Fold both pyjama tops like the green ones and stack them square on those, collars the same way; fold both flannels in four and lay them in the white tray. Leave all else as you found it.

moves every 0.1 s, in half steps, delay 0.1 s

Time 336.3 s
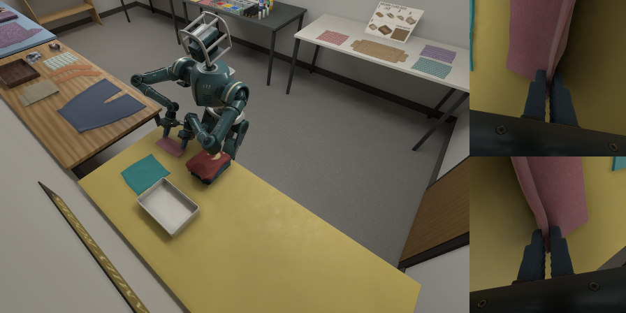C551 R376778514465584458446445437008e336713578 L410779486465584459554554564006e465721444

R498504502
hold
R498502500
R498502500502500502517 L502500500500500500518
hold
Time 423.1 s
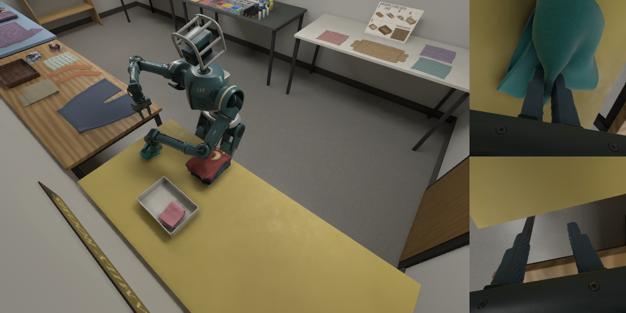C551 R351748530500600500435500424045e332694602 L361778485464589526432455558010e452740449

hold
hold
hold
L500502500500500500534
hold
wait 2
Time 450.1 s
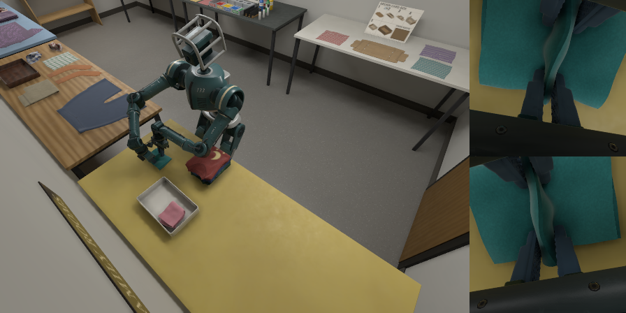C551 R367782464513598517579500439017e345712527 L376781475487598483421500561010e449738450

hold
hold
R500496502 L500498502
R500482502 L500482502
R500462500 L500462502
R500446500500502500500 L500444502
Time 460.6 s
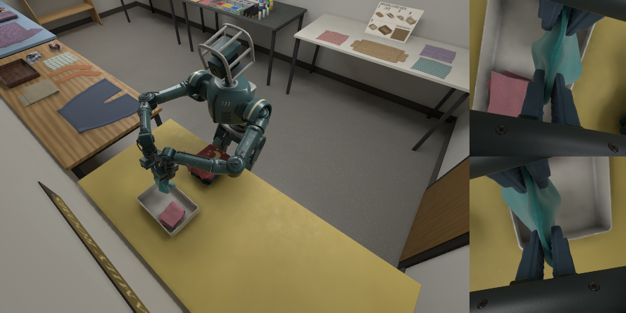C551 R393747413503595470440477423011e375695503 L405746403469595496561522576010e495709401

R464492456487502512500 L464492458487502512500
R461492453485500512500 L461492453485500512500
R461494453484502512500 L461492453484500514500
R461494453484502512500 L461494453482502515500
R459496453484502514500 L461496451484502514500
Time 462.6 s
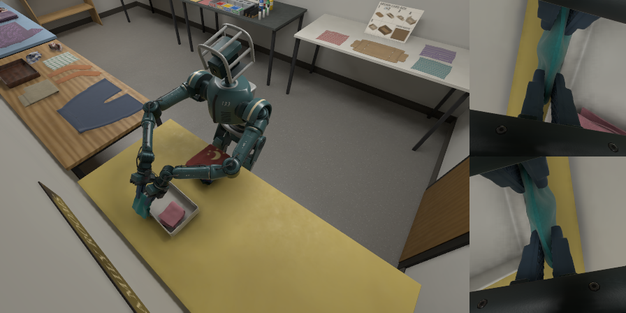C551 R373759388475574437454434441010e380704496 L385758379441573464547567558010e491717405

hold
hold
L500500498498500502500
hold
L502500500
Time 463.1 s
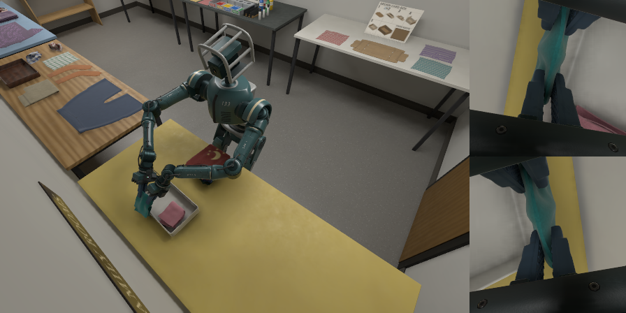C551 R374759390475574437454434441010e379704497 L386759380441572464547567558010e493718404

hold
hold
R503502506 L505502505500500500500
R508508511 L510508511
R512516516 L515516518502500498500
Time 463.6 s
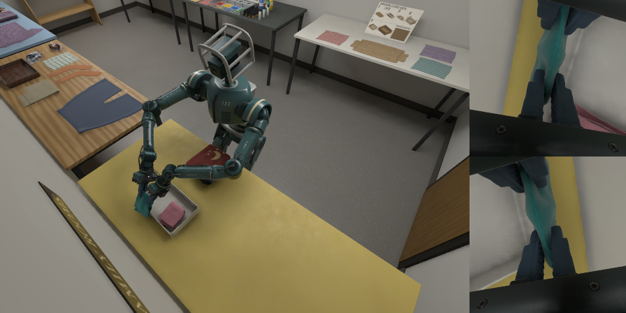C551 R375759390475574437454434441010e379704498 L386759381441572464546567558010e494718404

R515522518500502500500 L517522520
R513526518504502497500 L515524520503500495500
R513528518505500495500 L515528518507500495500
R512530516507500495500 L515530518507500495500
R514530516507500495500 L516530516507500493500
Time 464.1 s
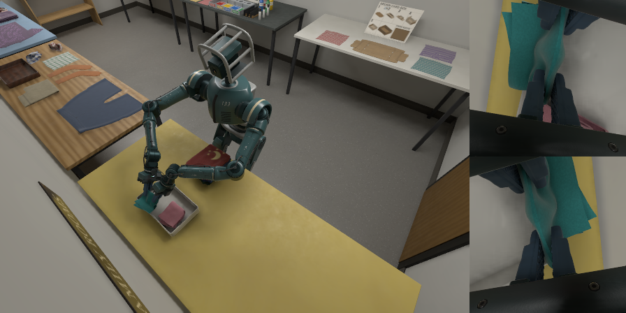C551 R379766395477576440452437439010e377707500 L390766386444576467548563561010e496721404

R514530516507500495500 L516530516507500493500
R515528518507500493500 L515528520507500493500
R517526520509500493500 L517526522509500493500
R519524522509500493500 L519524522509500493500
R521522523509500493500 L521522523511502490500
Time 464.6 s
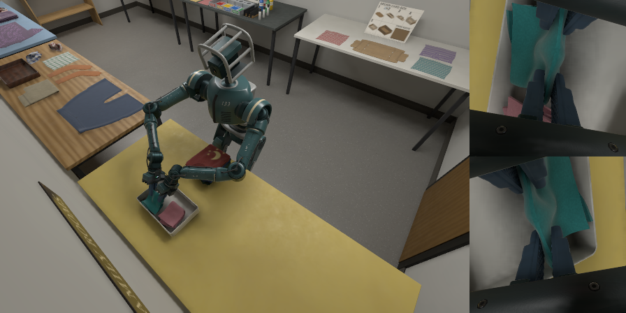C551 R383773400481582445449444435010e377709501 L395773391448581472552555565010e498724404

R520518526511500490500e497498505 L519518524511502490500
R517512520509500493500e498494500 L517512520509500491500
R512510515507500495500 L514510514507500493500
R507508509 L507508509
R505504503504500497500 L503506504504500497500
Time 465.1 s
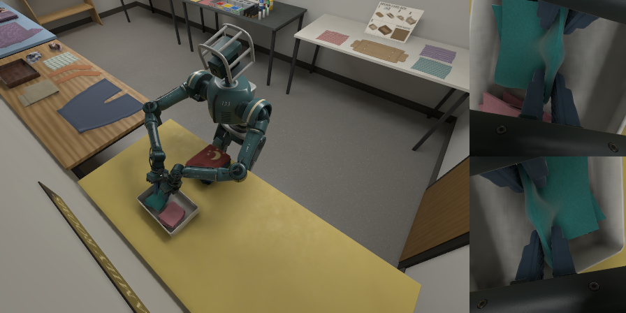C551 R387777405485586451446451432011e376710502 L399776396453586478555548568010e499725404

hold
R500504500
L500500500
hold
hold
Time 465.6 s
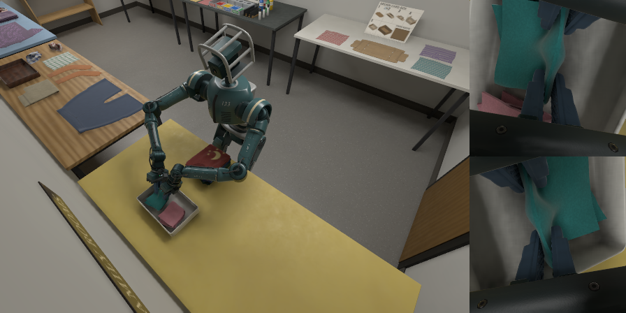C551 R388777406485586451446452431011e376710502 L399776396454586478555547569010e500725404

L500502500500500500500
R500504500502500498520 L500502500500500500520
L500504500
hold
hold
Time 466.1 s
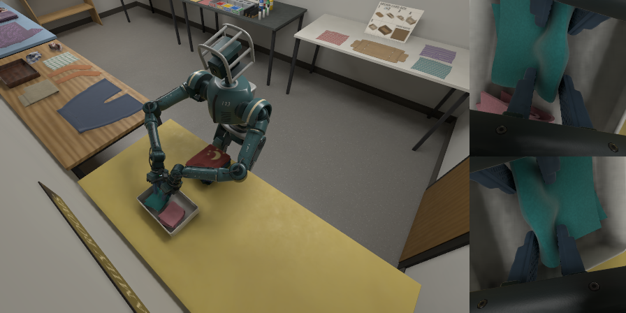C551 R388777406486586451445452431027e376710502 L399777396454586478555547569030e500725404

hold
hold
R500500500
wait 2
R501490506 L505492503
R504480512 L509484507
R504468516 L515472508
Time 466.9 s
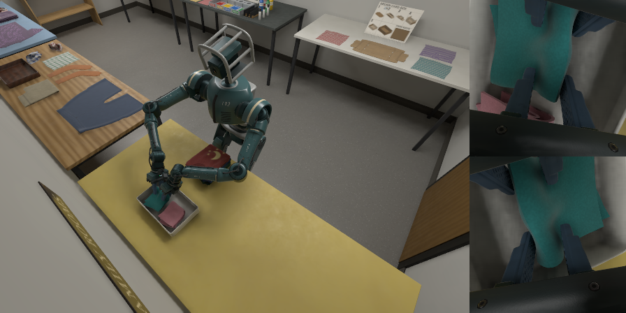C551 R388777406486587452445453431031e376709503 L400776396454586479555547569030e500725403

R505464520 L521464509
R505460524502502500500 L523460509502500498500
R505460525506502499500 L523460509503500494500
R505460525510502497500 L523462509503500490500
R504462528511504494500 L523462509504500487500
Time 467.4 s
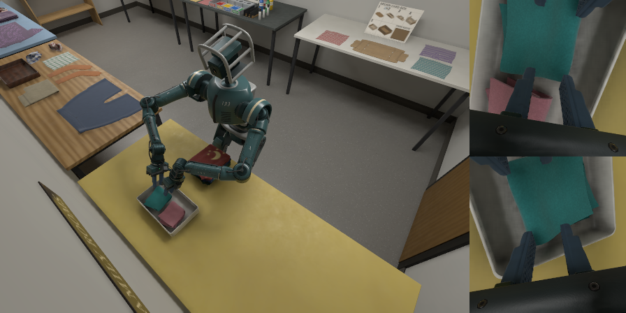C551 R389767412486587453445454431031e373704507 L405767399455587479556545569030e504722400

R502462528514506496500 L523464507506498487500
R500464528514504496500 L523466507504498487500
R499470524510504497500e495476507 L519474506504500487500
R498480518508504497500e495480507 L515480504503500492500
R499490508 L508490501501500496500
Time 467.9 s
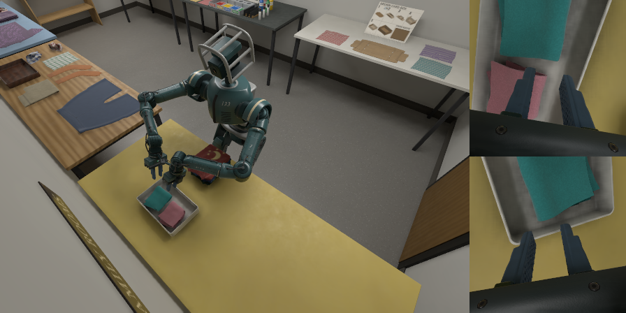C551 R389757419488592463440464429031e371698509 L411757401466592483560536571030e503716399

L502498500
hold
R500500500
R498498502500500500505 L502498500500500500505
R492486513504500497500 L515486494501500496500
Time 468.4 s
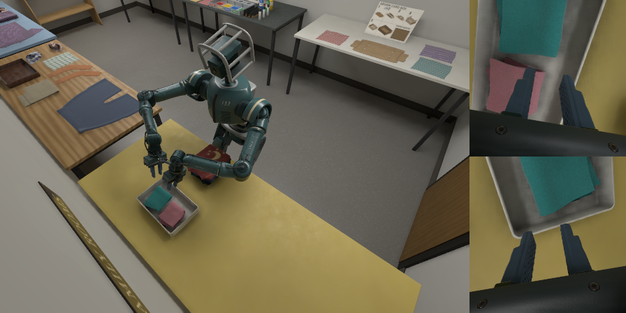C551 R389756420488593465439465429031e371696510 L412756401467593483561534571030e503714399

R485472526508500497510 L531472488503498494511
R475458542512500496500 L548458481505498489500
R469450555514502496511 L563450475506498485512
R464450563516502496500 L571450472506498485500
R465456567518502496510 L575456474506498485510
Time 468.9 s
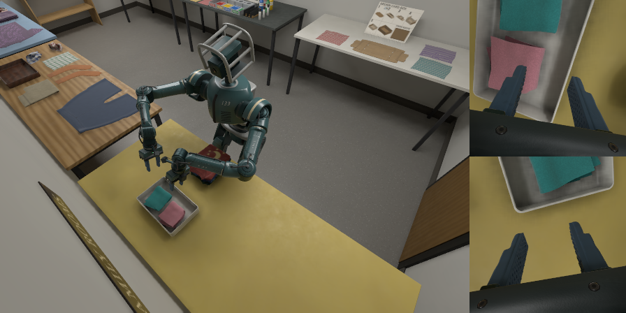C551 R384747429490596473438473427054e368692516 L422748397475596486562527573053e509710396

R465464569517502494500 L577464473508498485500
R465472571515500494508 L577470471508498485508
R466476573514500496500 L579476473506500487500
R466478575512500496507 L581480475507500489507
R466482577511500494500 L586482478507498489500
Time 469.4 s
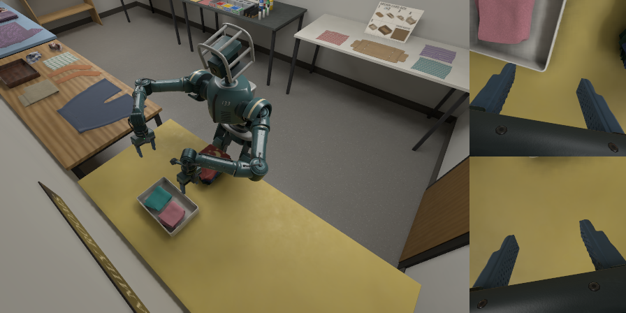C551 R375738448494599486436486424072e365688529 L443738390487599492564514575071e522705393

R466484579511500494507 L588484480507500489508
R467488583512500496500 L590488480507500489500e569486503
R467490581512502496504e500498561 L588492482507500489503e567478505
R473494568509502495500e503494550 L573494486505500491500e554482509
R482496549508500497500 L553496491503500494500
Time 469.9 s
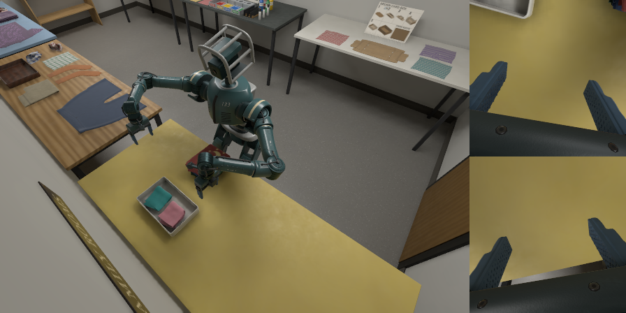C551 R366734470499600496435496424090e363689546 L467734384497600498565504576090e540701394

R492502527 L527500494
L508500497502500498500
hold
hold
hold
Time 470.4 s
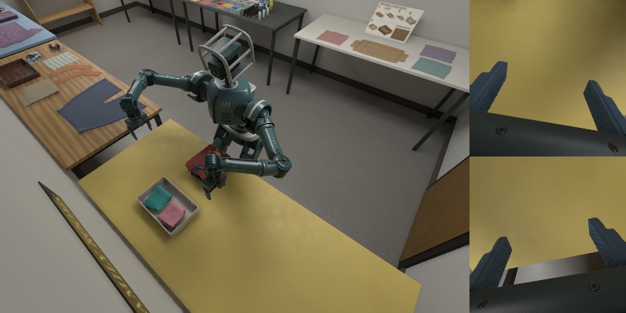C551 R363734477500600500435500424090e364688551 L474734382500600500565500576090e545700394

hold
L500500500
hold
hold
hold
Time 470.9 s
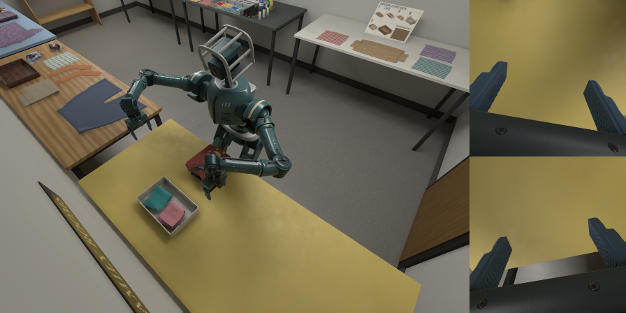C551 R363734477500600500435500424090e364688551 L474734382500600500565500576090e545700394

hold
hold
hold
hold
hold
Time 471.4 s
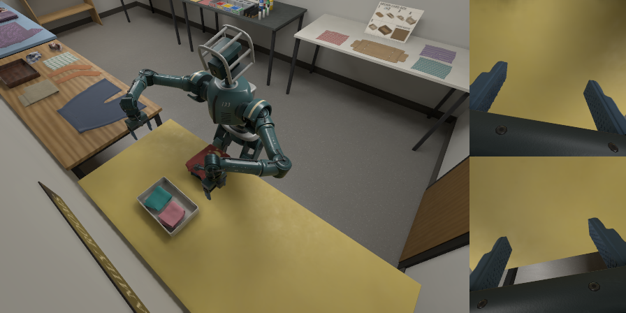C551 R363734477500600500435500424090e364688551 L474734382500600500565500576090e545700394

done
